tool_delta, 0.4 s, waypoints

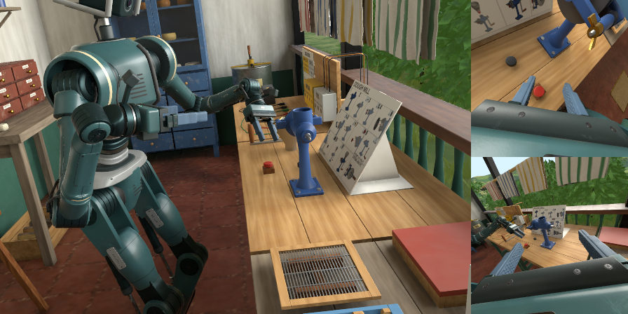R -131 203 909, 78 14 61, 62 -1 -79, 110. L 68 432 1417, 23 76 -61, -75 -26 -61, 55. Base. Camera 560, -4 33 94, 99 11 0

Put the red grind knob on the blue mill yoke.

R500500500 L456494536535467499500
